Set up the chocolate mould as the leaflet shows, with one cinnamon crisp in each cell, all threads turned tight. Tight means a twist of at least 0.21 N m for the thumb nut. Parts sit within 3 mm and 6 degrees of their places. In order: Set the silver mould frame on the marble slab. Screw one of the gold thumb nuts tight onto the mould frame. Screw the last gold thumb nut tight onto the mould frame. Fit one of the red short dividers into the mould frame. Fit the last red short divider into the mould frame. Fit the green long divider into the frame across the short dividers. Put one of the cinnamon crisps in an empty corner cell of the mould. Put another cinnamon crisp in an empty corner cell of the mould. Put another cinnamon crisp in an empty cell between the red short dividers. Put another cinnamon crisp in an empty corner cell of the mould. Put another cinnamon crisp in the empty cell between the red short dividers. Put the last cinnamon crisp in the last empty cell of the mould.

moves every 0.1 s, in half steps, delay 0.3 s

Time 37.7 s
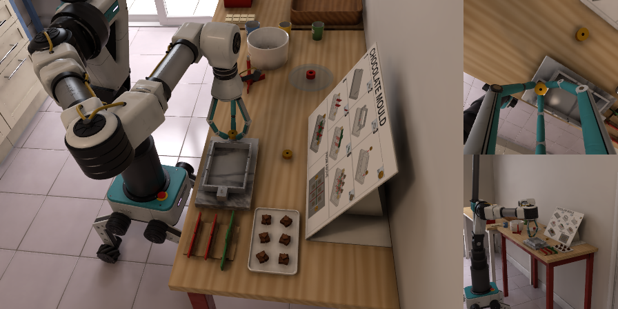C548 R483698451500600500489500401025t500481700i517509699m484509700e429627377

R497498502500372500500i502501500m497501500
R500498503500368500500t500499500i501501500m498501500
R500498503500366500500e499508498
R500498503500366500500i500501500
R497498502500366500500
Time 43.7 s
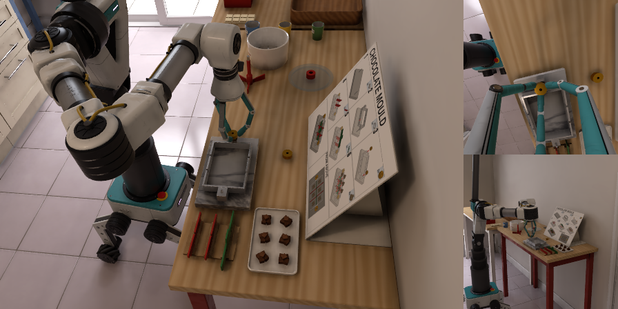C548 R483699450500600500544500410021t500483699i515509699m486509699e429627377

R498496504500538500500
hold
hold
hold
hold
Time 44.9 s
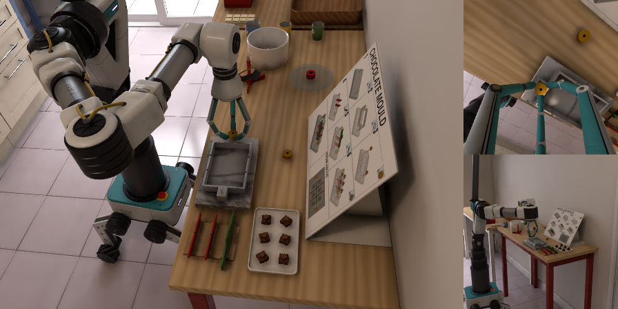C548 R483699451500600500496500400025t500481699i516511699m484509699e429626377

R498498501500370500500m498502500e496502498
R498498501500368500500i502501501m498502501
R498498501500366500500
R500496503500366500500t500499501
R498498504499366498500m499500500e496504498
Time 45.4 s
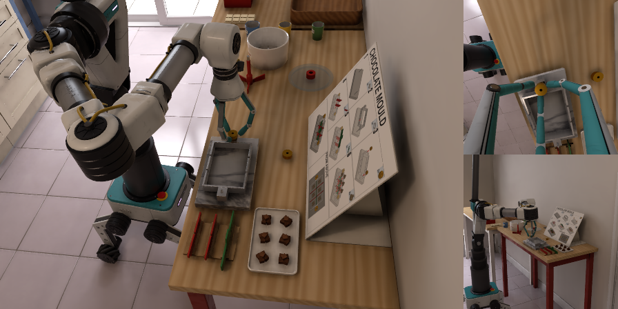C548 R483699451500600500573500432031t500478699i519511699m481511699e429628377

R497498502499366498500
R497498502498366501500
R498498501498368501500
R500498503498368501500e498504497
R500498503500366500500
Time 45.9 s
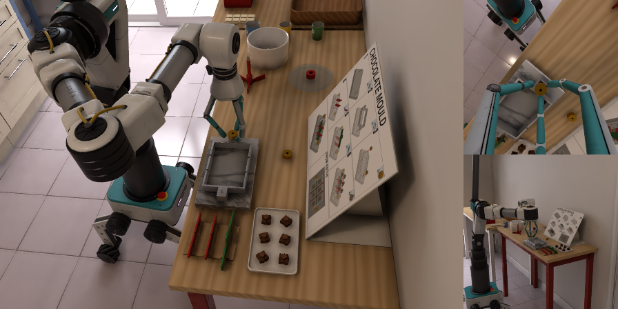C548 R483699451500600500597500523033t500477700i520512699m480512699e429628377

R500496503500366500500
R500498503500366500500
R500498503500368500500e495504497
R497498502500366500500
R497498502500366500500
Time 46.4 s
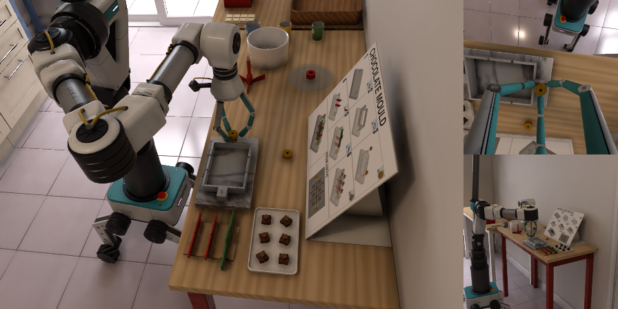C548 R483699451500600500536500593033t500477700i520512699m480512699e429630377

R497498502500366500500
R500498503500368500500e496502498
R500498503499368498500
R500496503499366498500
R497498502500366500500
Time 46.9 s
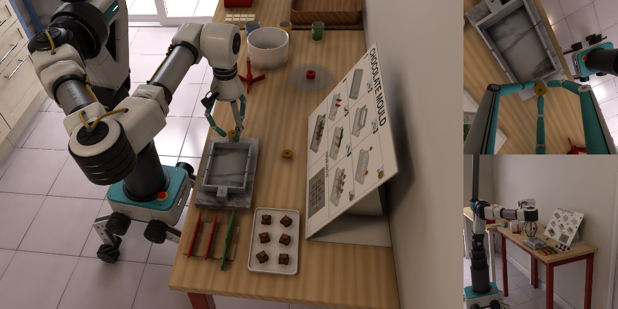C548 R483699451500600500443500582033t500477700i520512699m480512699e429631377

R498498501500366500500e497502500
R500498503500366500500
R500498503500366500500
R500496503500366500500
R498498501500370500500t500504500i498499500m502499500e496504498
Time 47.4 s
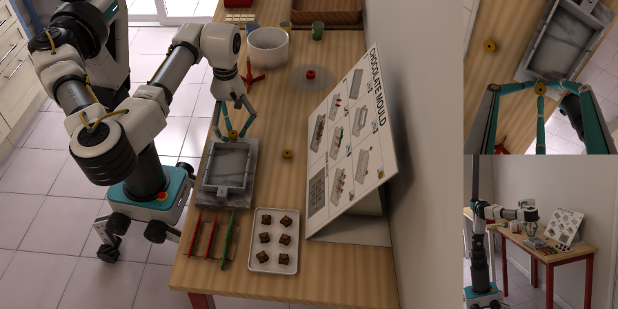C548 R483699451500600500400500498033t500477700i520512699m480512699e429631377

R497498502499390498500t500506500i496498500m504498500
R497498502499418498500m504498500
R498498504500468500500t500501500i500499500m501500500
R497498502500520500500t500505498i496497498m504497498
R497498502500570500500t500509497i491495497m508495497
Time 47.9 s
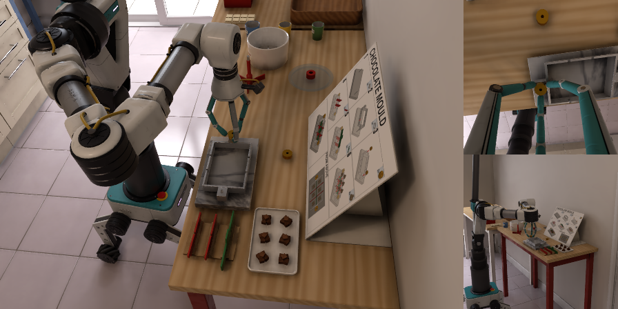C548 R483699451500600500436500423026t500481700i517510699m483510699e429632377

R498498501500604500500t500507498i493496498m506496498e492496496
R498498501500624500500t500507497i491496497m506496498
R498496501500632500500t500509497i489496497m507495498
R497498502500634500500m509494497
R497496502500634500500t500510497i488495496e496494498
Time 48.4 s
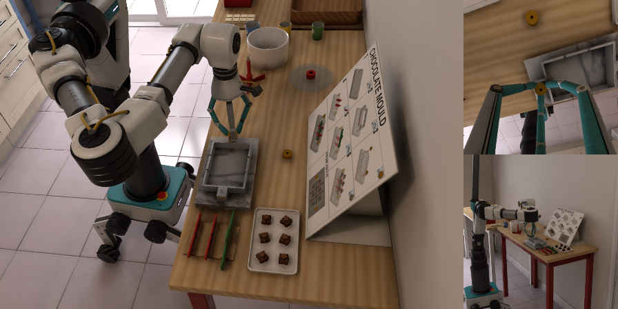C548 R483699451500600500409500459023t500482699i517508699m485509698e429631377

R497496502500634500500i490496497
R498496504500634500500i489495496
R498496504500632500500t500511497i487494496m512493496
R498496504500632500500t500513496i485493495m513492495e496496498
R498496504500634500500t500511497i487495496m512493496
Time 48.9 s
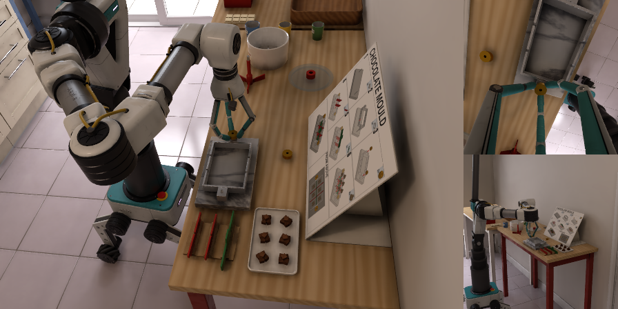C548 R483699451500600500415500553022t500483699i516508699m485509699e429631377

R498496504500634500500t500512496i485494495m513492495
R498496504500634500500t500513496m514491495
R498496504500634500500e496494498
R498496504500634500500t500511497i487495496m512493496
R500496503500634500500t500508498i490496497m509495497
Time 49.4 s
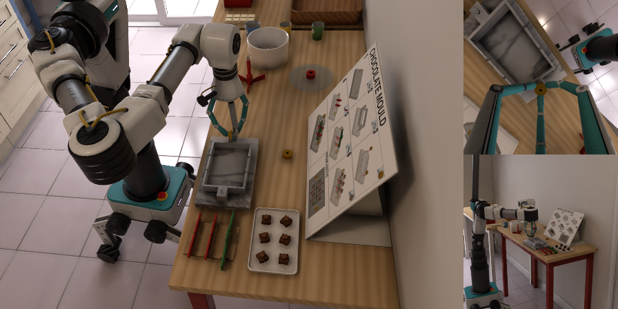C548 R483699451500600500496500600022t500483699i515508699m485508699e429630377

R500496503500634500500
R500496503500634500500e496494498
R500496503500632500500m510494496
R500496503500632500500
R498496501500634500500
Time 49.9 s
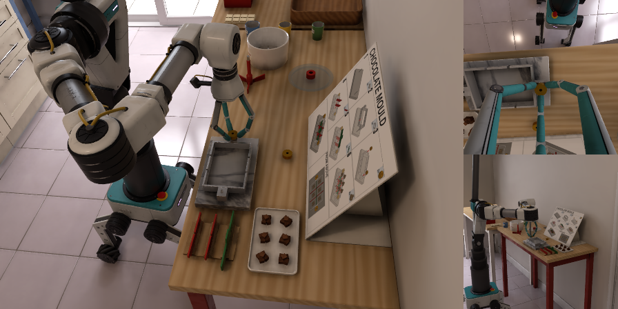C548 R483699451500600500581500559022t500483699i516509699m485509699e429629377

R498496501500634500500e492494496
R497496502500634500500
R497496502500634500500
R498496501500634500500
R500496503500634500500e495494497
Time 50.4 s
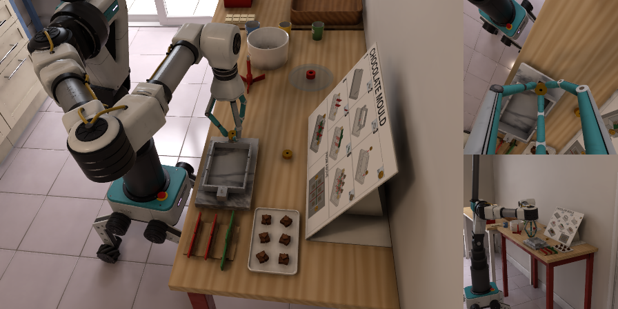C548 R483699451500600500594500467022t500483699i516509699m485509699e429628377

R498496501500634500500
R498496501499630498500
R498496501499612498500i488496496m508493497
R498496501500588500500
R497496502500554500500t500509497i487496496m509493496
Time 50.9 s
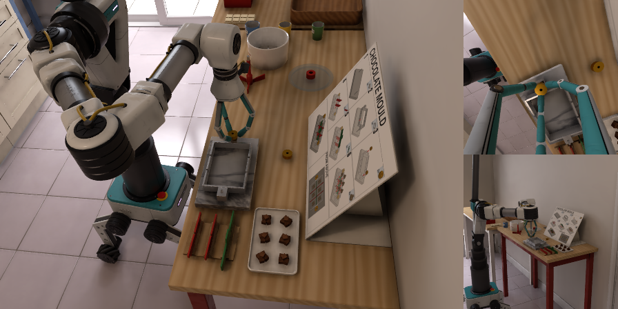C548 R483699451500600500525500403022t500483699i516509699m485509698e429627377

Rt500510497i486494495m512492496
R497496502t500512496i484493494m513491495
Ri483493494m514491494
hold
Rt500512496
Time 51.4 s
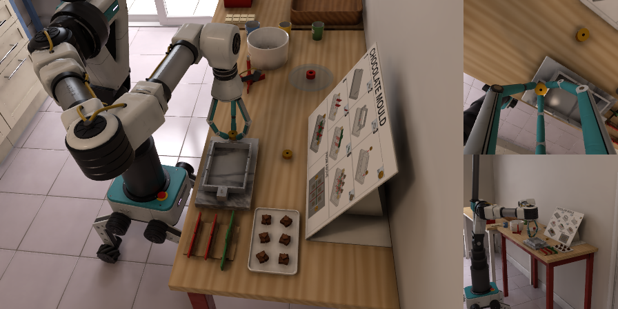C548 R483699451500600500486500401022t500483699i516509699m485509698e429627377

Rt500506498i492497497m507495497
R498498501t500499500i500500501m500500501
R498498501500488500500i501500500m499500500
R498498501500468500500t500499500i501501500m499501500
R500500503498436501500t500499500i501501500m498501500e499498498
R500498503498402501500t500498500i502502500m498502500
R498498504500378500500t500498500i502501500
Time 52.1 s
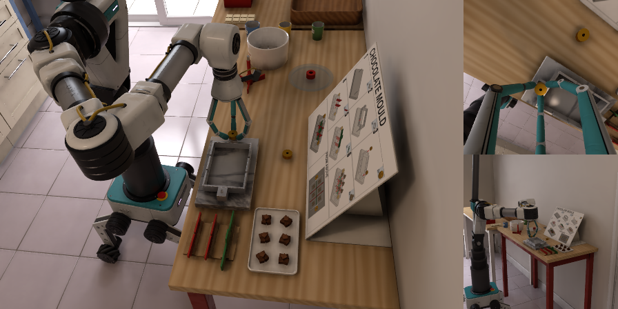C548 R483699451500600500492500400025t500481699i517509699m484509699e429627377

R497498502500366500500
R497498502500362500500t500498500m499500500e495504497
R498498501500362500500i501501500m499501500
R500498503500362500500m498501500
R500498503500362500500m499501501
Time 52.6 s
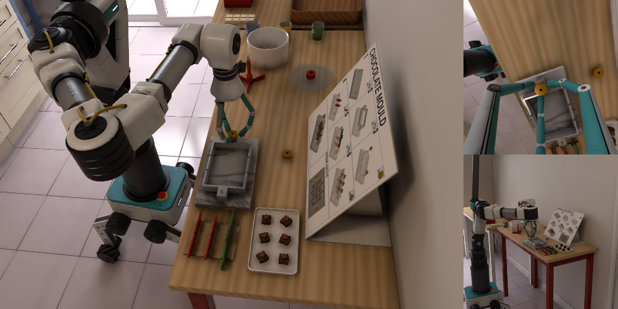C548 R483699451500600500569500427031t500478699i519511699m482511699e429628377

R500498503500360500500e496502498
R500498503498360501500
R498496504498360501500
R497498502500362500500
R498498501500362500500
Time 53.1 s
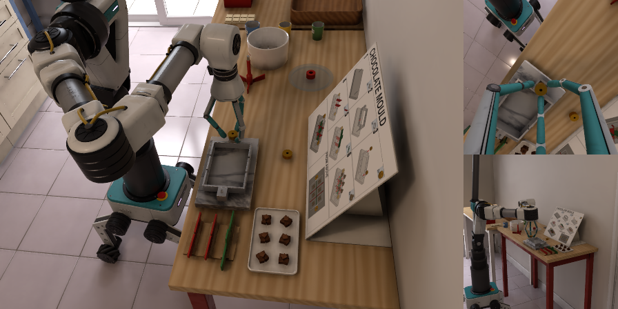C548 R483699451500600500598500520033t500477699i520512699m480512700e429628377

R498498501500362500500e495504497
R500498503500360500500
R498498504500360500500
R498498504500360500500e495504497
R497498502499362498500
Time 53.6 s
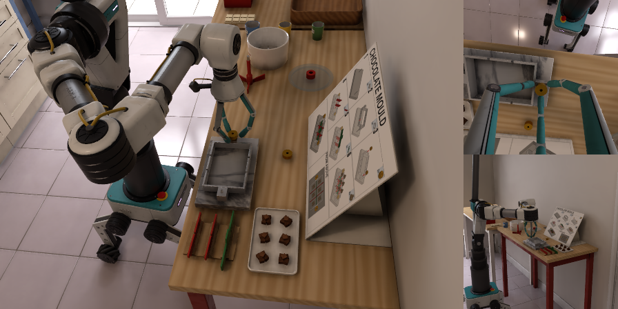C548 R483699451500600500535500594033t500477699i520512699m480512700e429630377

R500498503499362498500
R500498503500362500500
R500498503500360500500e496502498
R498496501500360500500
R498496501500362500500
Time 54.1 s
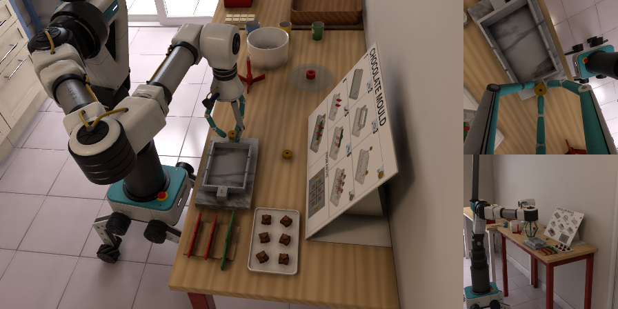C548 R483699451500600500439500579033t500477699i520512699m480512700e429631377

R497498502500362500500
R500498503500362500500e495504497
R500498503499360498500
R500496503499372498500t500505500i496498500m505497500
R497498502500394500500
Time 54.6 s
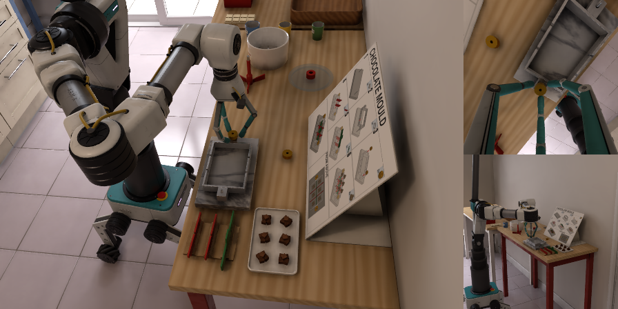C548 R483699451500600500401500489033t500477699i520512699m480512700e429631377

R498498501500440500500t500505500i496498500m505497500
R498498501500494500500t500501500i496498500m504497500
R497498502500548500500i496497500m501499500e495496497
R498498504500592500500t500502500i499499500m503499499
R498498504500618500500t500508498i491496497m510494496
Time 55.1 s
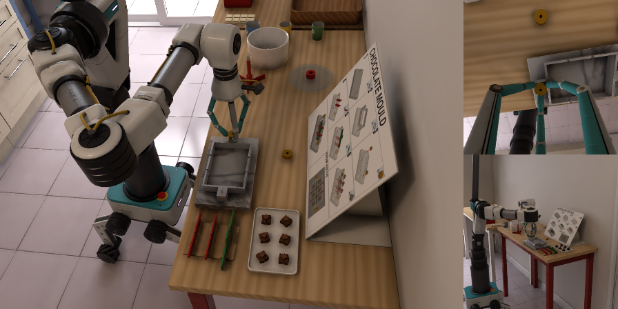C548 R483699451500600500426500432025t500481700i516510700m484509700e429632377

R500498503500632500500t500513496i484494494m515489494
R500498503500636500500i483494494m514488494e497494500
R500498503500636500500t500512496
R500496503500636500500m514488494
R498496501500636500500t500512496i483493494m515487494
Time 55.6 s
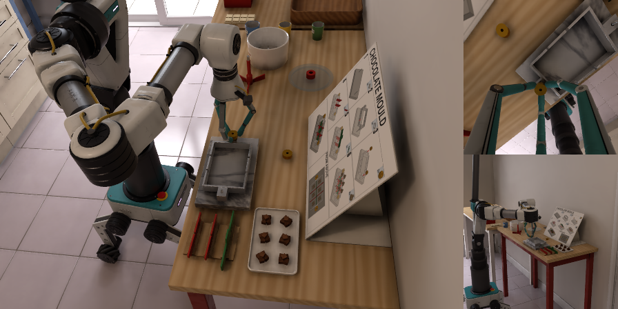C548 R483699451500600500400500506022t500483699i516508699m486510700e429631377

R498496501500638500500i483492494m515487493e493496498
R500496503498638501500m515486493
R498496504498638501500t500513496i483492493m516486493
R500498503500636500500i482492493
R498496501499624498500m517486493e495496497
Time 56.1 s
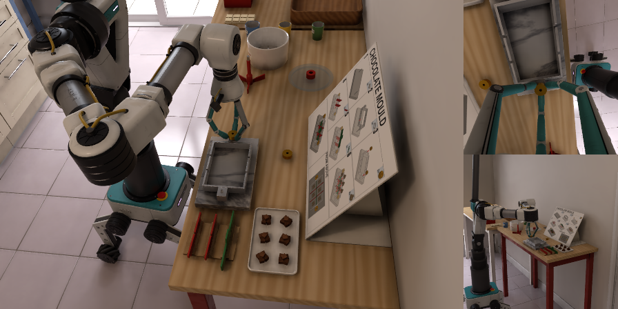C548 R483699451500600500451500587021t500483699i515509699m486509700e429630377

R498496501499604498500t500514495i481491493m517485492
R498496501500572500500
R498496501500540500500t500515495i479489492m520483491
hold
hold
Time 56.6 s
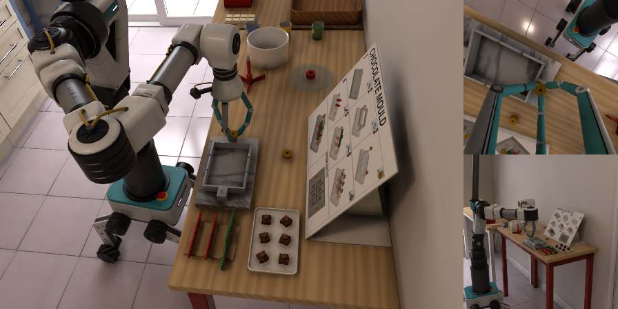C548 R483699451500600500532500595021t500483699i514509699m486509700e429630377

Rm519483491
hold
R498496501500506500500
R498496501500532500500
R498496501500562500500
R498496501500586500500e496494498
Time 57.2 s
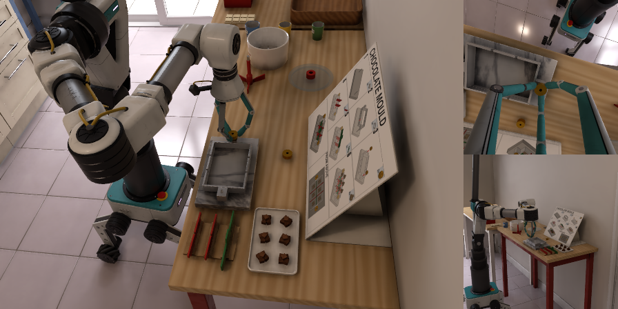C548 R483699451500600500539500592021t500483699i514509699m486509700e429630377

R498496501500596500500m519481491
R498496501500598500500
R498496501500598500500
R498496501500598500500
R498496501500600500500
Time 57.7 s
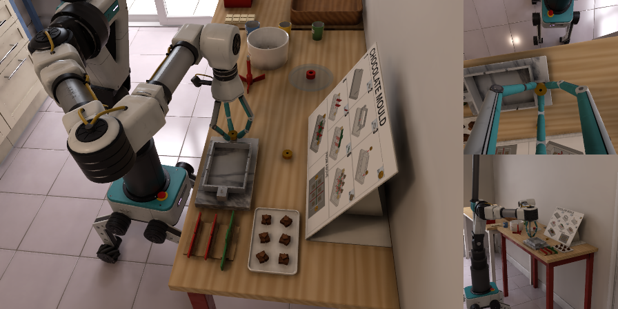C548 R483699451500600500582500557021t500483699i514509699m486509700e429629377

R497496502500600500500e498496501
R497496502500600500500i478491491m517481491
R497496502500598500500
R497496502500598500500
R497496502500598500500i476493491m515479491e497496500
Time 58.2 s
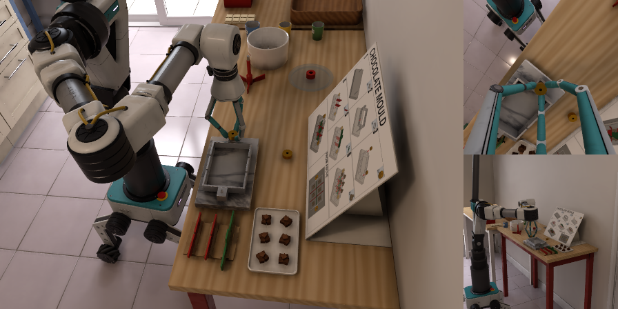C548 R483699451500600500599500488021t500483699i515508699m487510700e429629377

R498496504500596500500
R498496504500578500500i475495491m513477491
R498496504500558500500
R500498503500488500500i474497491m512475491
hold
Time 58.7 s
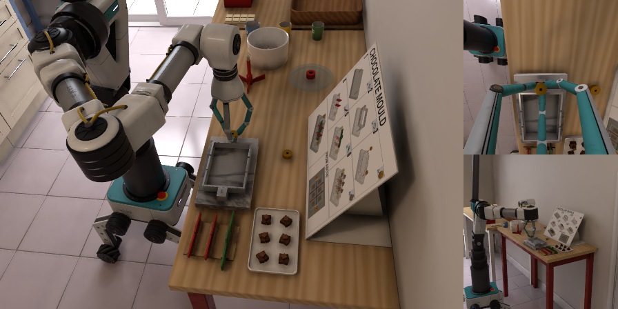C548 R483699450500600500570500428021t500483699i516506699m489511699e429628377

Ri474498491m512474491
hold
Ri478494492
R497498502500498500500t500511497i485495495m512487495
R497498502500490500500t500503499i496498499m503495499
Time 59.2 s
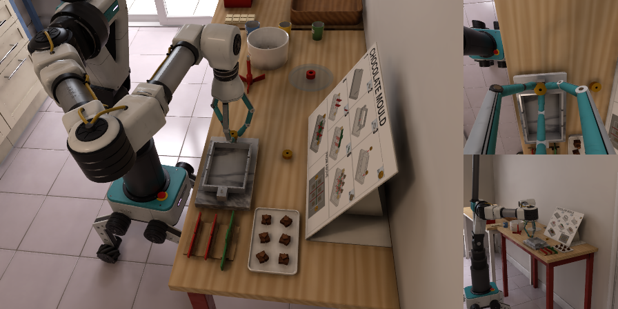C548 R483699450500600500574500432020t500482699i513510699m487509699e429629377

R497498502500482500500t500499500i501500500m499500500
R497498502500484500500t500499500i501500500m499500500
Rt500498500i502500500m498501500
Rt500498500i502501500
Rt500494500i506502500m493503500
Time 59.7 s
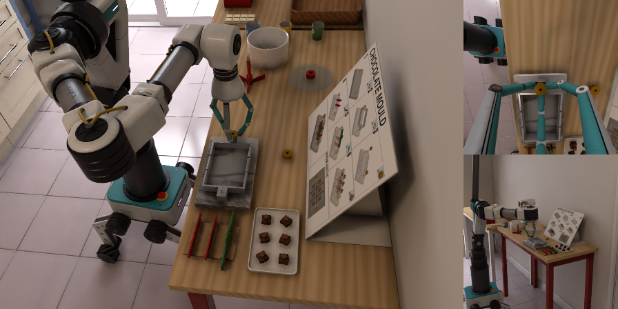C548 R483699450500600500579500438024t500481699i515511699m485510700e429629377

Ri507502500m493503500
Rt500496500
hold
Rt500499500
R500482503500496500500
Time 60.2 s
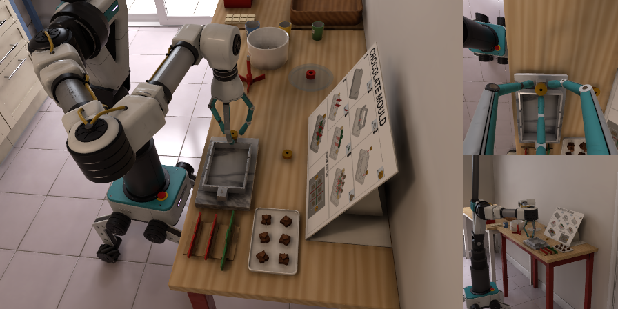C548 R483699451500600500580500439039t500475699i522513699m478514700e429629377

R503458500500490500500t500499500
R518450496500468500500t500498500i502501500m498500499
R538462490500434500500e512486508
R556484484498406501500e519494511
R566498481498390501500
R569506481499384498500
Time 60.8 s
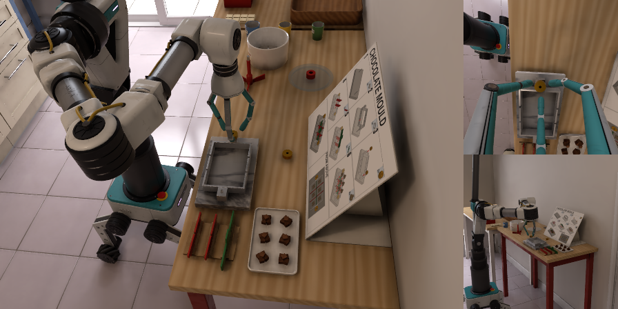C548 R485694450500600500586500448042t500472699i524514699m477514699e430626378

R569508481499382498500
R568510479499380498500
R569510481500380500500e526512517
R568510479500380500500e528508519
R571510480500380500500e529506520
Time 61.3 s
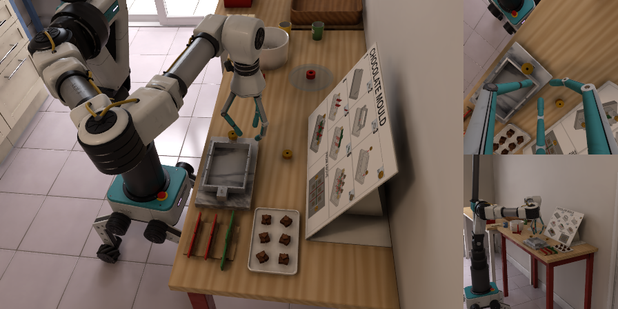C548 R499694445500600500597500526044t500472699i525515699m476514699e436628381

R568512479499384498500e525510519
R563518483499390498500e526514520
R550526486499412498500e521518517
R532536492499442498500e513522510
R515534496499468498500
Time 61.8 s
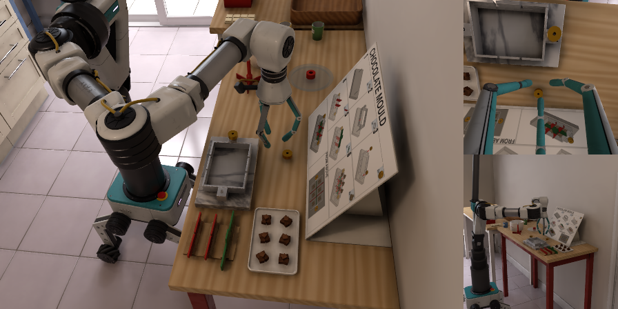C548 R514697441499600500543500590044t500472699i525515699m476514699e442630386

R504520499
hold
hold
hold
R501512504t500501500i499499500
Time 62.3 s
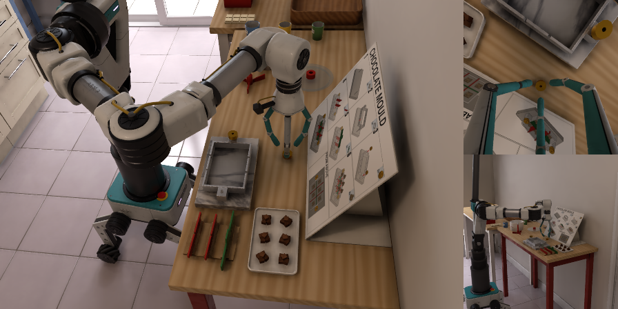C548 R520703439500600499509501600044t500472699i525515699m476514699e444633387

R502524506503500500500t500505499i494496499m506497499
R502532506t500501500i499499500m501500500
R501530504t500504499i495497499m505497499
R500522503t500501501i499500501m500500501
R497512502t500504501i497498501m503498501
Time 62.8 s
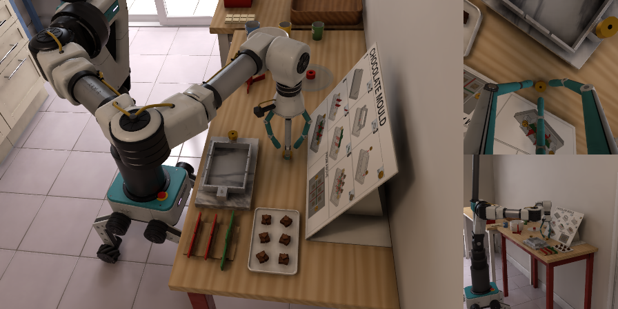C548 R520707439500600500509500600036t500475699i521512699m479512699e444635387

Rt500503501i497498501m502499501
Rt500505500i496497500m504498500
Rt500502499i498499499m501499499
Rt500507498i492496497m508495498
Rt500512496i486492495m514492495
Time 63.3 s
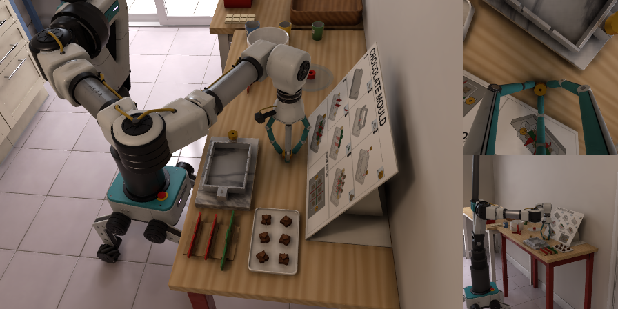C548 R520710439500600501509499600028t500479700i517510700m482511699e444636387

Rt500510497i488493496m512493496
R496484501500496500500i488493496m511494496
R492462496500490500500m512493496
R474446483500470500500t500509498i487493496
R450446463500438500500i487492496e449474461
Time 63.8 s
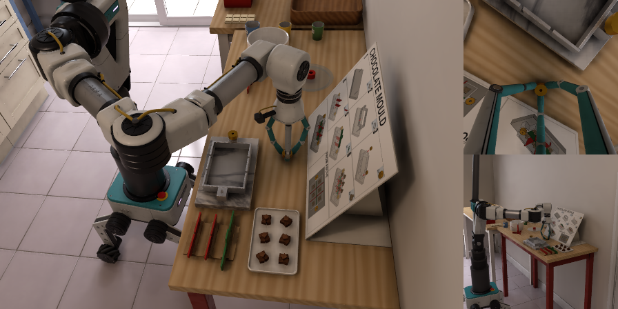C548 R520710439500600501509499600022t500483698i515509699m484509699e444636387

R428454445500410500500m513493496e425478447
R415460435500392500500t500510497i487492495e410484441
R409466430500384500500i485491494m514493495e404490443
R407468428498380501500t500512496i483490494m516492494e399492447
R407466428498380501500e396490452
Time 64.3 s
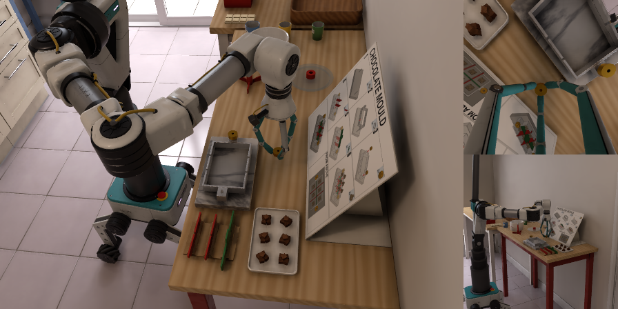C548 R510700431500600501464499593022t500483699i515509699m485509699e433631379

R407466428500380500500
R407468431500380500500i483490493m516491494
R409468430498380501500
R416476436498390501500
R429486446498408501500
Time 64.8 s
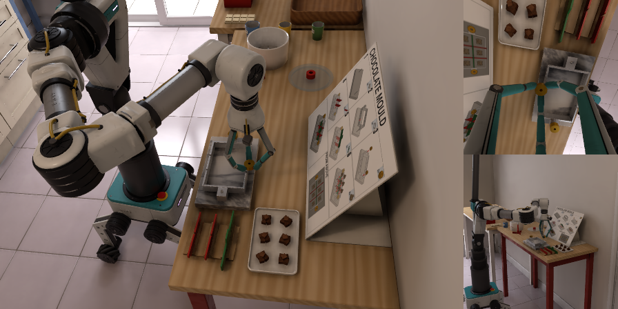C548 R490693415500600501405500532021t500483699i515509699m485509699e410630369

R447506463498434501500
R470522478500460500500
R487528493500480500500
R494518499
R497506502498498501500
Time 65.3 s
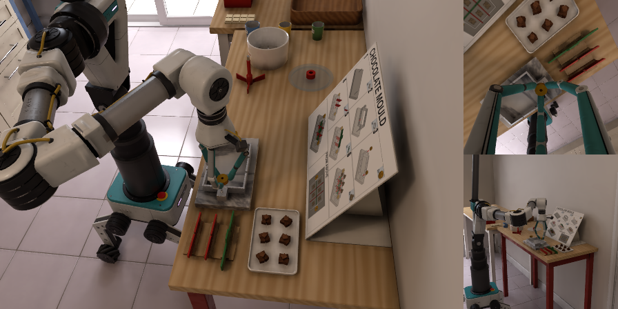C548 R476692404500600500404500471021t500483699i515509699m485509699e394631366

hold
hold
hold
hold
R501496502
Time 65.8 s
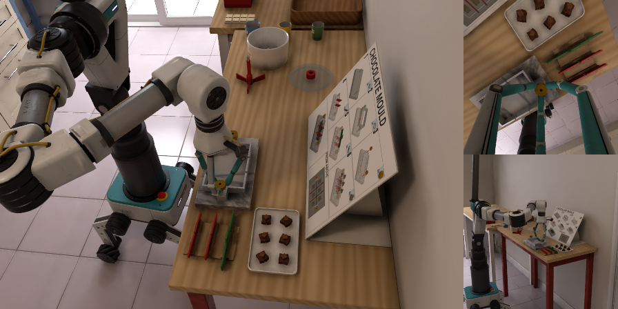C548 R476695403500600500405500468021t500483699i515509699m485509699e393632365

R502500503
R502504503
R500508503
R500508503
R497508502m517492494
R498508504
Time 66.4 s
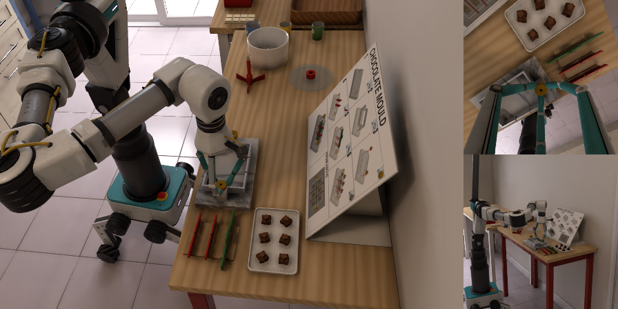C548 R476696403500600500405500468021t500483699i515509699m485509699e394632365

R498510504
R500508503
R498506501
R500502503
hold
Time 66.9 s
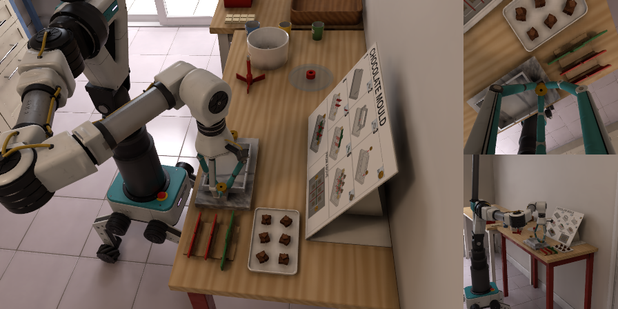C548 R476698403500600500405500468021t500483698i515509699m485509699e393633365

R500498503
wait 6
R498498501502522499500
R498498501502548499500
R498498501500584500500
R500498503500612500500t501511497i482492493m515490494
